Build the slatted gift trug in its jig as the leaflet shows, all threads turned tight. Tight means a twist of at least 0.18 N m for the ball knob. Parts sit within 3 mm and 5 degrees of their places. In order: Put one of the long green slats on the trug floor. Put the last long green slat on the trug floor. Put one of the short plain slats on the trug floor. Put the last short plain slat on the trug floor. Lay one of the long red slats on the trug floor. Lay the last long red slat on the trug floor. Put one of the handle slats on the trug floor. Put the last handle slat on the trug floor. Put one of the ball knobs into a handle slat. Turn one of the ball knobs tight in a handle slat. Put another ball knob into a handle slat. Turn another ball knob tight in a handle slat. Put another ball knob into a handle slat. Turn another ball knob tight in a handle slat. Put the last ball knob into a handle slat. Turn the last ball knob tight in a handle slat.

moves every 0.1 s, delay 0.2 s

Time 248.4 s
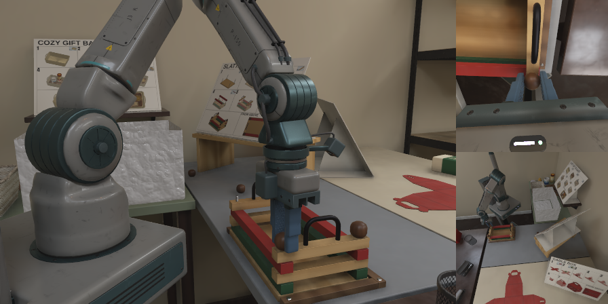C512 R524566384500600500539500408027e481447431

hold
hold
hold
R500499501500501499510
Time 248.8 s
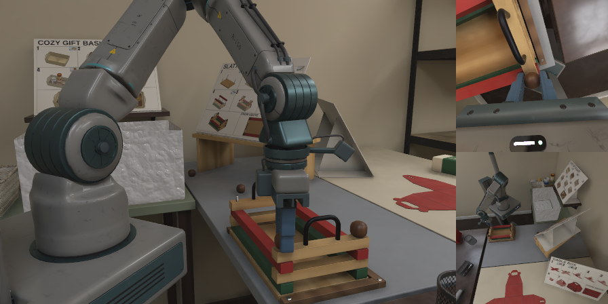C512 R524566383500600500503500400026e482451437

hold
hold
hold
R500491500
R500474500
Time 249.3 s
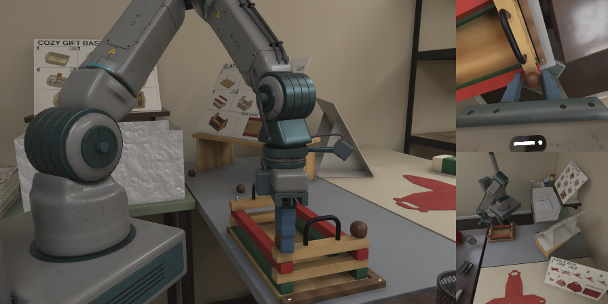C512 R523565384500600500502500400036e481451437

R496465510500490501500
R490468526499474503500
R485478540499461504510
R483488546498454504500
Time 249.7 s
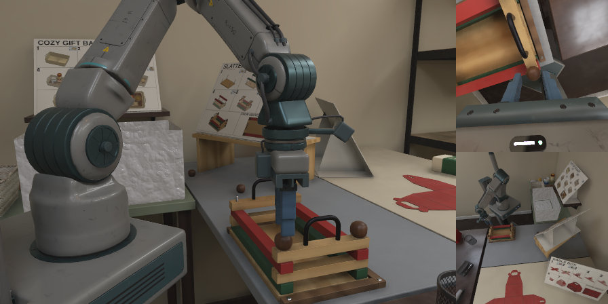C512 R523557385500600500507500400036e474447437

R482495546498451504500
R483498545498450503500
R485499543497451503500
R486499541497451502500
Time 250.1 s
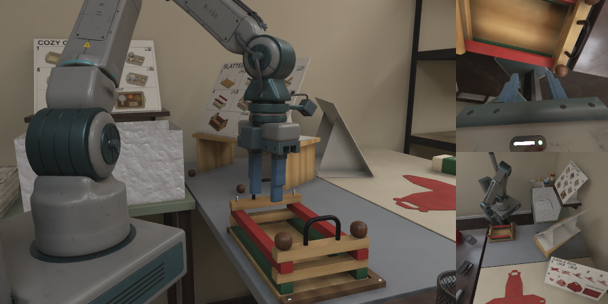C512 R517550402496600496563499422046e454441437

R488500539496451502500
R488501538496451501500
R490501538497451500500
R491501538497451500500
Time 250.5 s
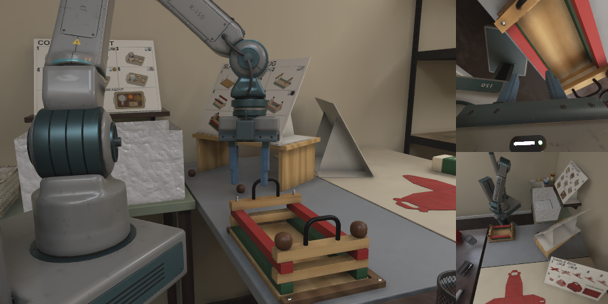C512 R511550419498599489599500483046e442438432

R492502537497451499500
R493503538497451498500
R493503538497451498500
R493504538497451497500
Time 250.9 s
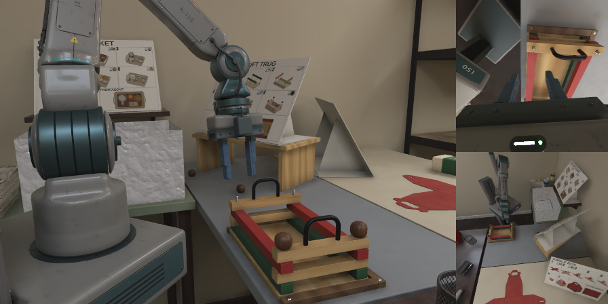C512 R507551435508599486586500551046e437436427

R493505539498452497500
R493505539499452497500
R493505540500451497500
R493506541501451497500
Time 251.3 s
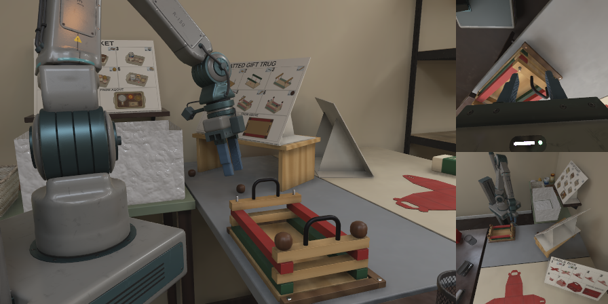C512 R504552451520598493532501595046e437434423

R493507542501451497500
R492507543502451497500
R491508543502450497500
R489508544503451498500
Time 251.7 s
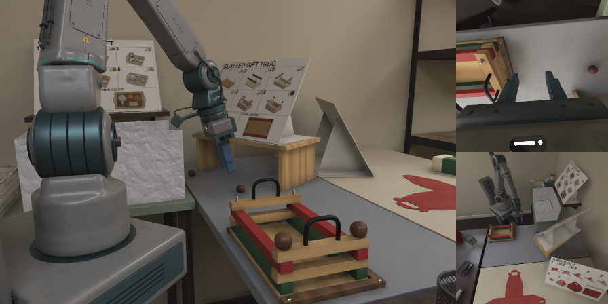C512 R501555468524596510463500593046e443434423

R488509546503451499500
R486509548504451499500
R484510550504451500500e541515514
R482510552504453501500
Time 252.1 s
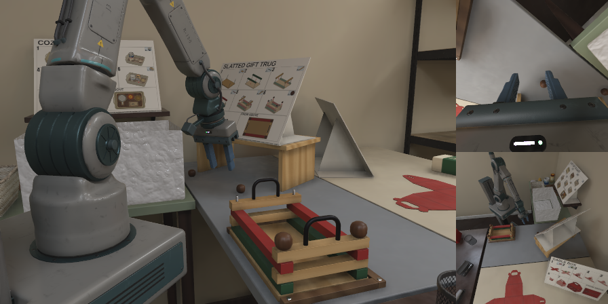C512 R497558486515595527411501546046e455436425

R481510554503461501500
R482510553502474501500
R481511552501486501500
R480512552501495501500
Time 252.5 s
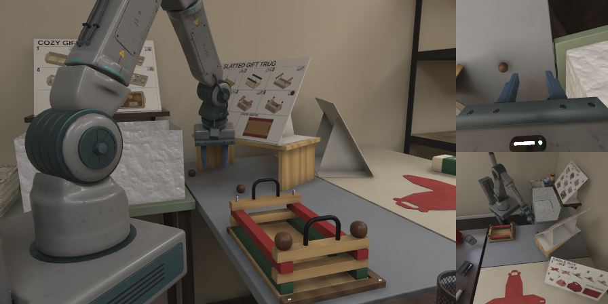C512 R490562508495593535402501483046e470443432

R481511551
R481511551
R480511551
R480511551
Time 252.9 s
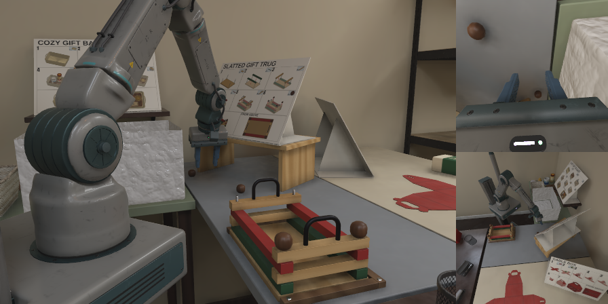C512 R483566529489593535405500470046e471453447

R480510550
R480510550
R481510546
R485508538
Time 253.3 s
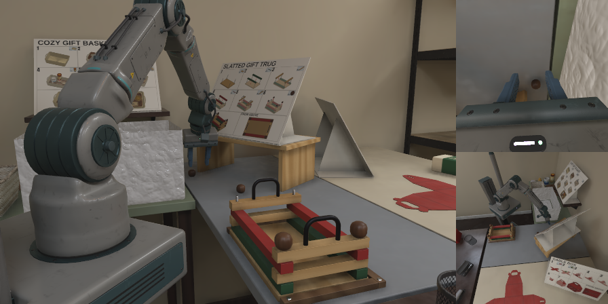C512 R475570551489593535404500471046e465464461

R490505526
R496502512
hold
hold
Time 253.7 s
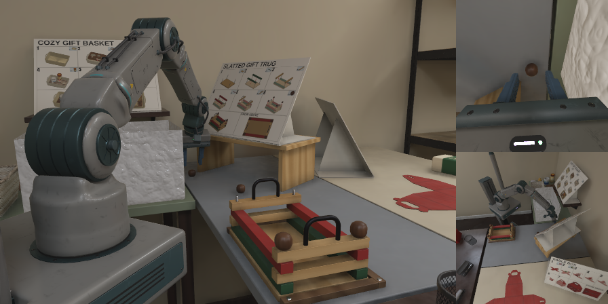C512 R468574567489593535404499471046e460477471

hold
hold
hold
hold
hold
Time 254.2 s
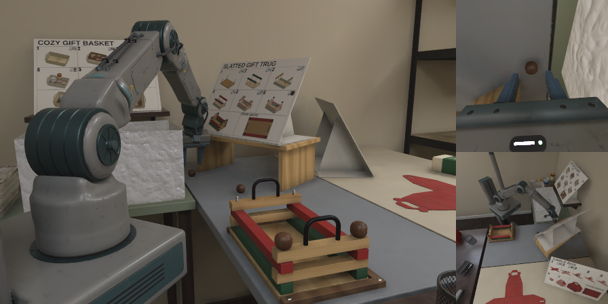C512 R468574567489593535404500471046e460477471

R499513505
R498526509500499500500
R497530511
R498522509
R499511504
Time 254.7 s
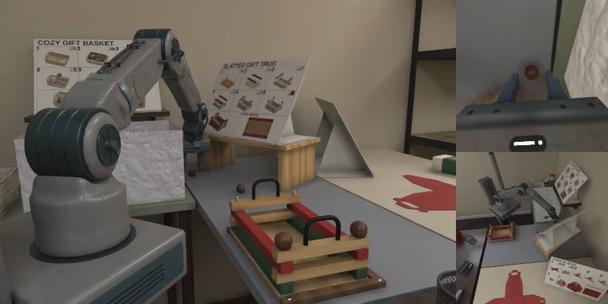C512 R468581570489593535405500470046e460482474

hold
hold
R500499499500500500460
R500500500500500500460
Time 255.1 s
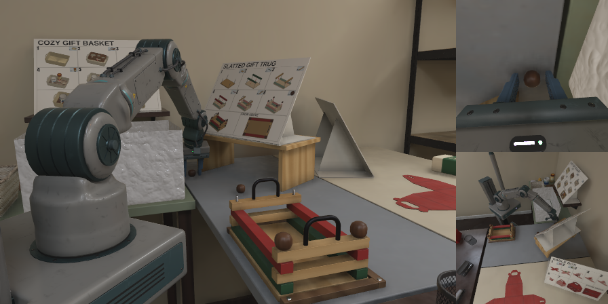C512 R467585572489593535405500470046e460487476

R500500500500500500472
hold
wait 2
R504487489
R509475477
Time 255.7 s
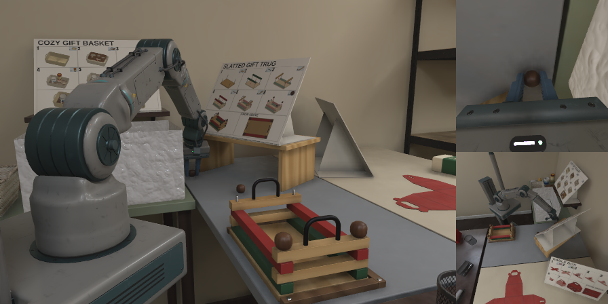C512 R467585572489593535405500470027e460487476

R518472465
R524481457e513462474
R529488455e517466473
R531491453
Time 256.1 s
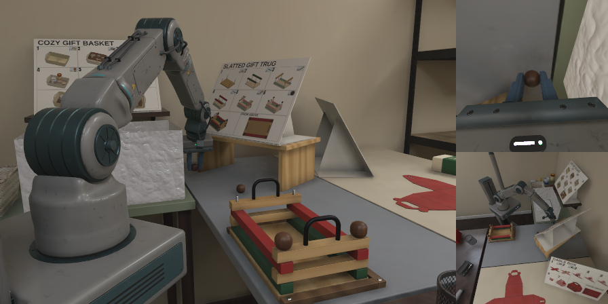C512 R472577561489593536404500470027e463476470

R531493453
R531494453
R530493454
R530492453499499500500
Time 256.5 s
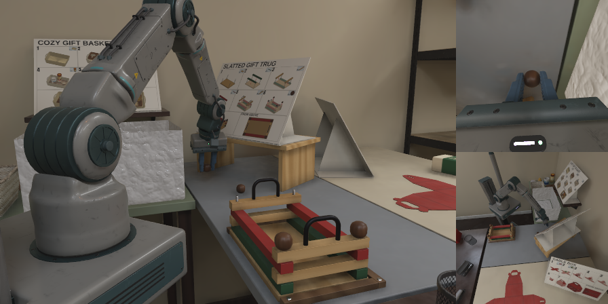C512 R485573542489593536405500470027e471463458

R529491453499493500500
R528491453500485500500
R528490453500477501500
R527490452499472501500
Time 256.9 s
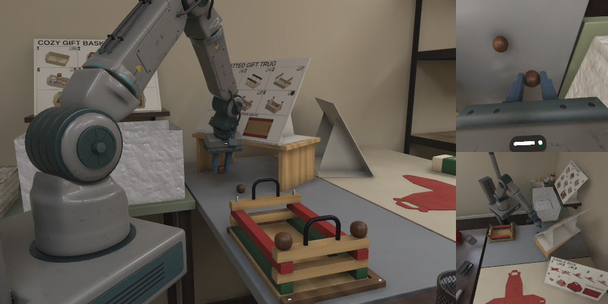C512 R496570522487593535407501464027e480455445

R527489452499468501500
R527490452500466501500
R528490451500465501500e519502475
R528490451500464500500
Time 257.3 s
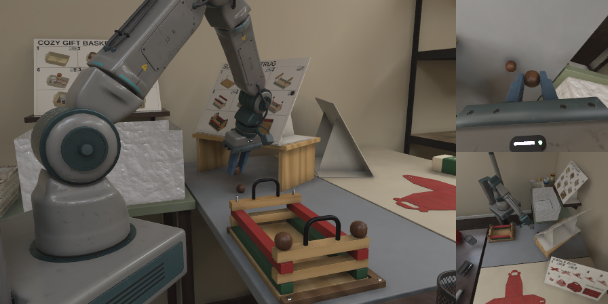C512 R507565502474593526429500430027e492453430

R528490451499463500500
R529491451499463500500
R531492450499465500500
R531492451500467500500
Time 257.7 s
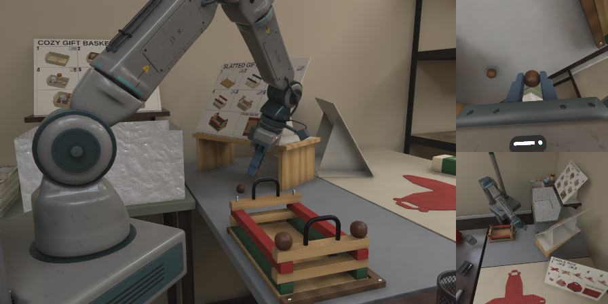C512 R519561482464593510473500404027e499454419

R530492452500469500500
R530492454499472500500
R526493460499479500500
R520494468499487500500
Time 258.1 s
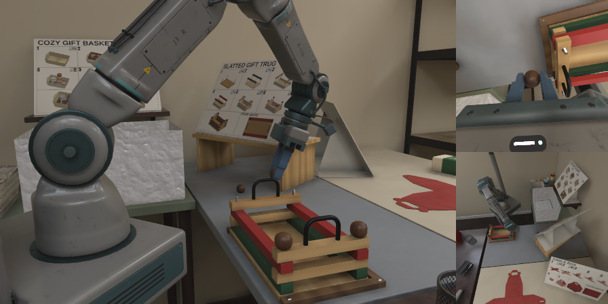C512 R531558461464593493519501402027e504455412

R511497482500493500500
R504499494
hold
R500500500
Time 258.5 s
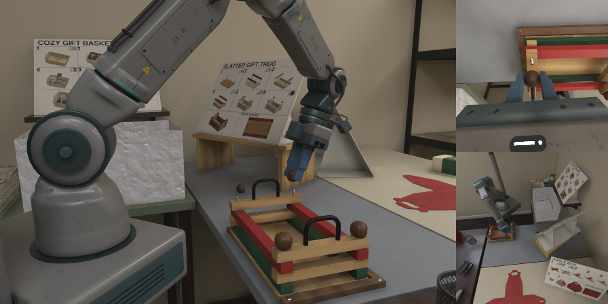C512 R538556450466593487536500407027e505455407

R500501500
R501506500
R502511500
R502511500
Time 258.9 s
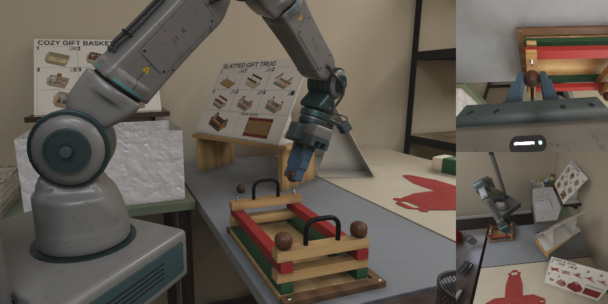C512 R538556450466593487536500407027e505455406

R501509500
R500508500
R500507500
R500505500
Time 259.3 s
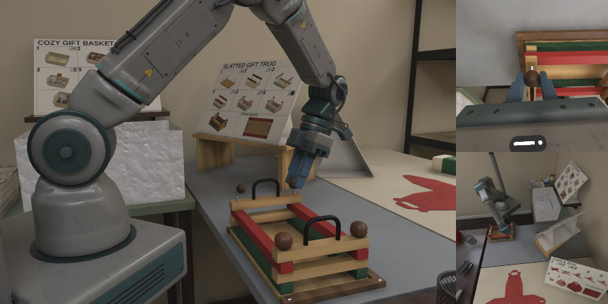C512 R539560450466593487536500407027e507457407

hold
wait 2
R500501500
R500502500500500500510
R500502500500500500509
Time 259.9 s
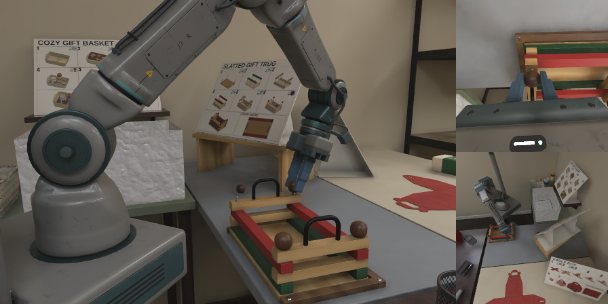C512 R539562450466593487536500407027e508458407

R500501500
hold
R500500500500500499500
R500501500504500490500
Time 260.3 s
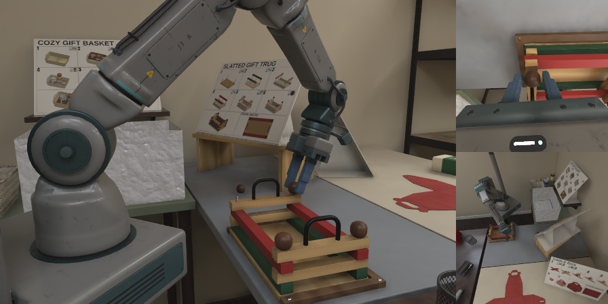C512 R539563450466593487536500407036e509458407

R501502500507500481500
R500500500510500476500
R501500501509500477464
R501500501506500485500
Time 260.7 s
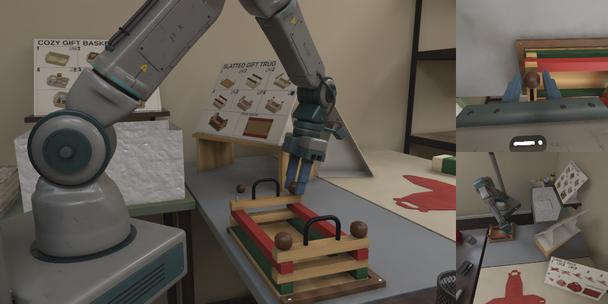C512 R539564450482598493536500407036e504453406

hold
hold
R500500500500504500500
R500500500500524500500
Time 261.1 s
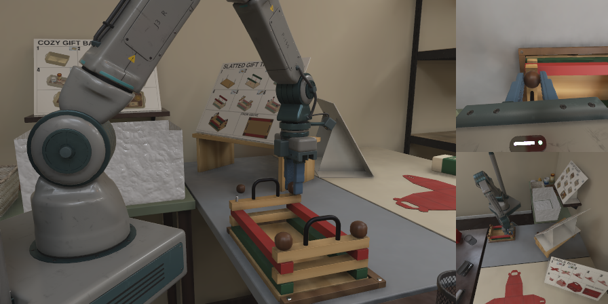C512 R540564450500600500536500407027e495446405

R500500500500546500500
R500500500500558500500
R500500500500560500500
R501500500500561500500
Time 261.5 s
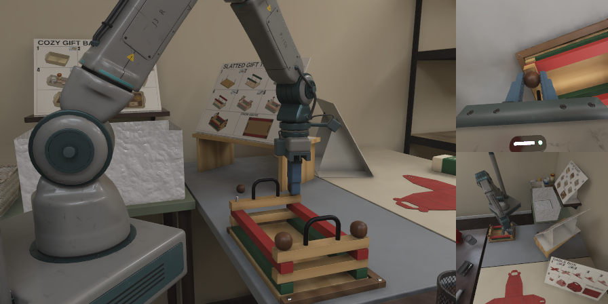C512 R539564450500600500493500400027e493445407

R501500500500561500500
R501500500500561499500
R501500500499561499500
R500500500500560500500
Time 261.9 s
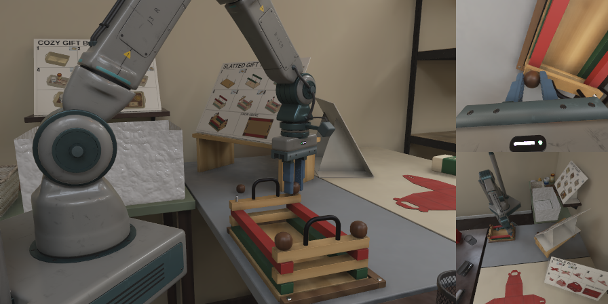C512 R540564450500600500419500441027e489444413

R500500500500560500500
R500500500500561499500
R500500500500561499500
R500499500500561500500
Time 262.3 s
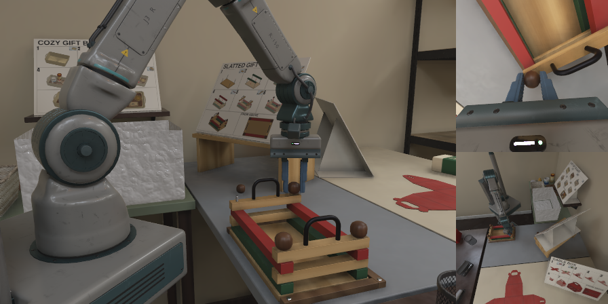C512 R540564451500600500403500523027e486444419

R500499500500560500500
R500499500500560499500
R500499500500561499500
R500499500500561499500
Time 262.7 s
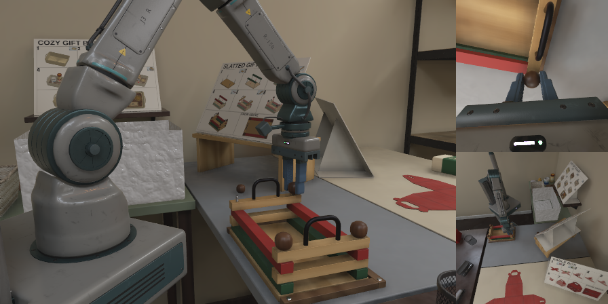C512 R540564451500600500455500589027e482445425

R500499500500561500500
R500499500500561500500
R500499500500560499500
R500499500500560499500e487507521
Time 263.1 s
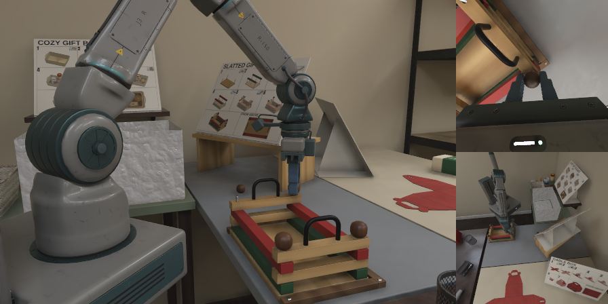C512 R540564451500600500540500592027e478446432

R500499500500561499500
R500498500500561499500
R500498500500560499500
R501499500500560499500
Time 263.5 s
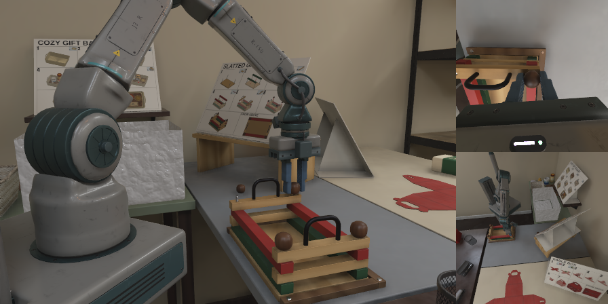C512 R539564450500600500596500529027e473449440

R500499500500557499500
R500499500500537499500
hold
hold
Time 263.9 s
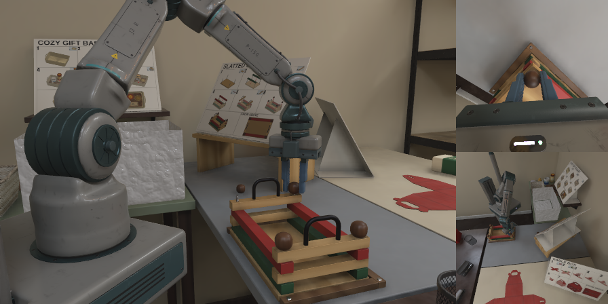C512 R540564450500600500586500450027e469453448

R500499500500500500500
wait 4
R500498500
R499497500
hold
hold
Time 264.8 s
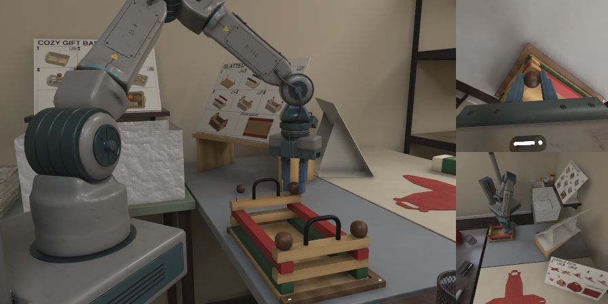C512 R540564450499600500584500446027e469454450

R500498500500500500500
hold
R500498500500500500510
R500499500500500500509
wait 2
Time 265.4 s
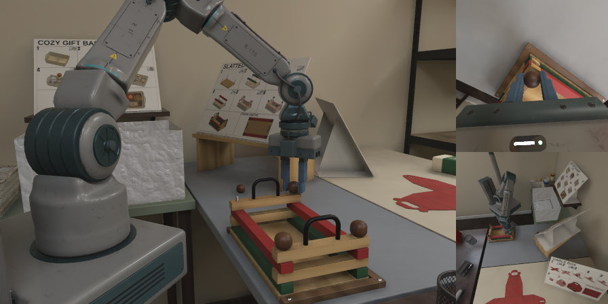C512 R539564450500600500584500445037e468454449

R499500499500487500500
R499500499500464500500
R500500500500446501500
R501500500500440501500
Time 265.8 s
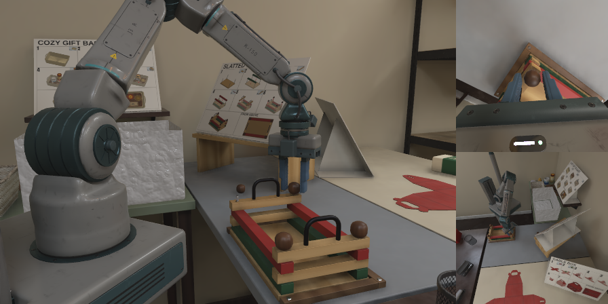C512 R539564450500600500587500451036e468453449

R501500500499440501500
R500500500500440500500
R499500500500439500500
R500500500500439501500
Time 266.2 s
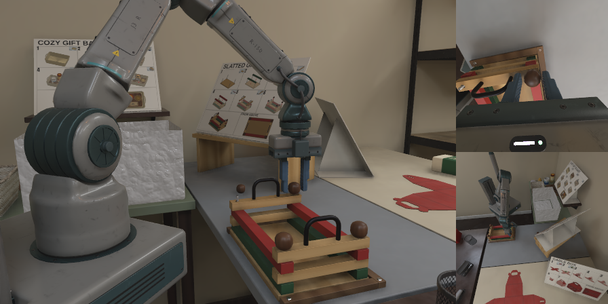C512 R540564450500600500596500529036e473449441

R500500500499439501500
R500500500500440501500
R500499500500440501500
R500499500500439500500
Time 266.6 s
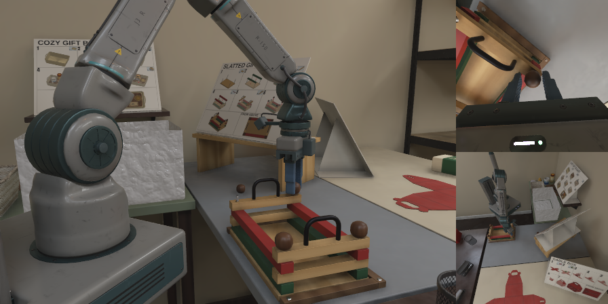C512 R539564450500600500539500592036e477446433

R500500500500439500500
R500500500500440501500
R500500500500440501500
R500500500500439500500
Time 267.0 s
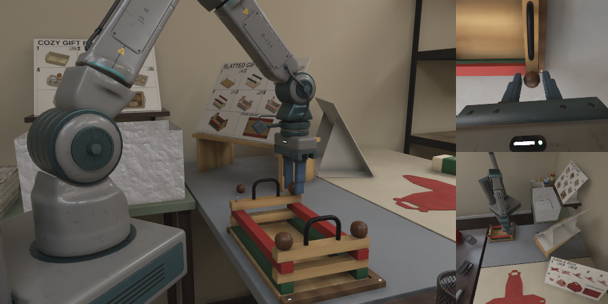C512 R539564450500600500455500589036e481444426

R500500500500439500500e507499489
R500500500500440500500
R500500500500440501500
R500500500500439500500
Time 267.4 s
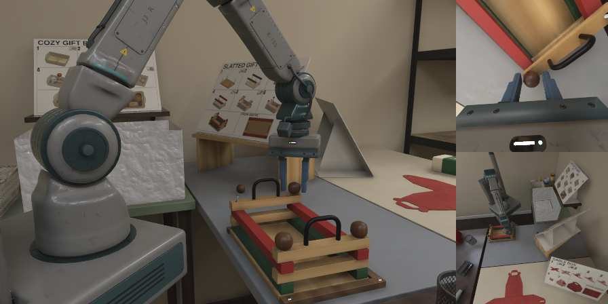C512 R539563450500600500403500523036e485444420

R500500500500439500500
R500500500500440500500
R500500500500440500500
R500500500500439500500
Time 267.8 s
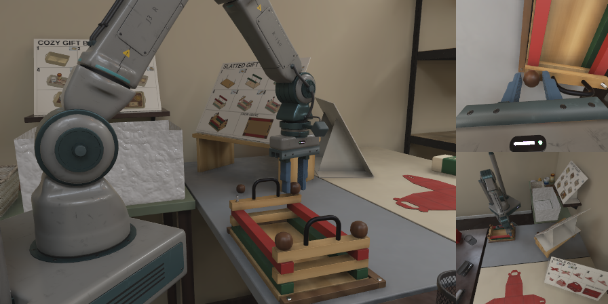C512 R540563450500600500420500441036e488444414

R500500500500439500500
R500500500500440501500
R501500500500453501500
R500500500500475500500
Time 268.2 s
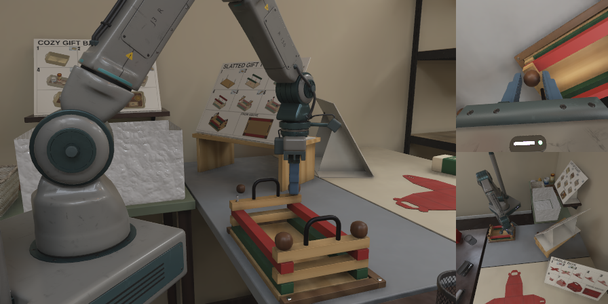C512 R540563450500600500493500400036e492445408

hold
hold
hold
R501500500
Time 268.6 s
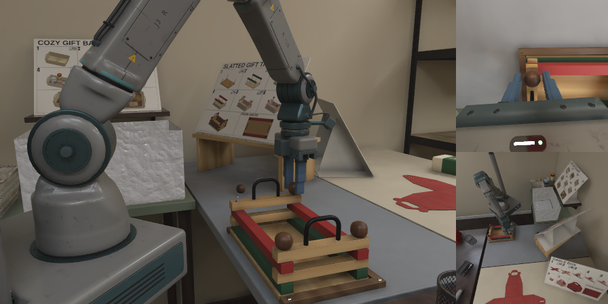C512 R540563450500600500537500407036e494445405

R500500500500501500464
hold
R500500500500500500500
hold
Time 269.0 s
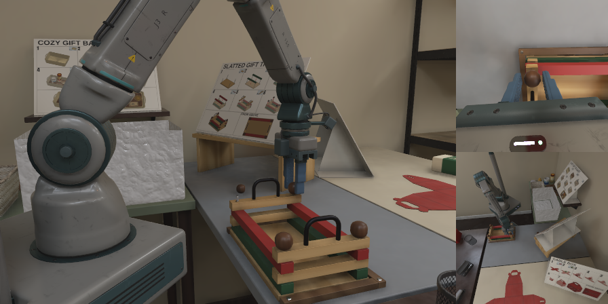C512 R540563450500600500535500407027e494445405

R500499500500504500500
R500500500500524500500
R500500500500546500500
R500499500500558500500
R500499500500560500500
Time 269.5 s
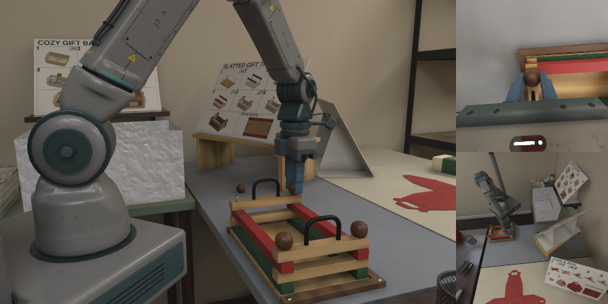C512 R540563450500600500523500403027e494445405

R500499500500561499500
R500499500500561499500
R500499500500561499500
R500499499500561500500
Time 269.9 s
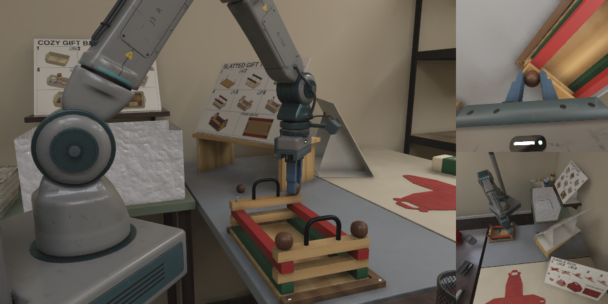C512 R540563451500600500443500418027e490444412

R500499499500561500500
R500499499500560500500
R500499499500560499500
R500499499500561499500
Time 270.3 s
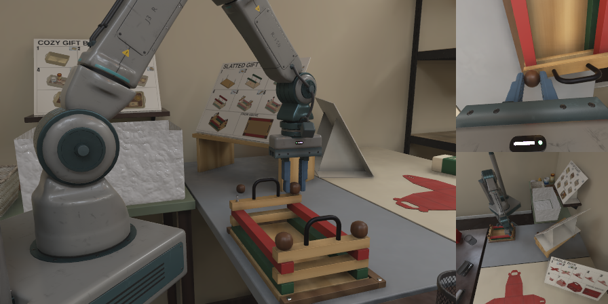C512 R540564451500600500400500492027e486444417

R500499500500561500500
R500499500500561500500
R500499500500560499500
R499499500500560499500
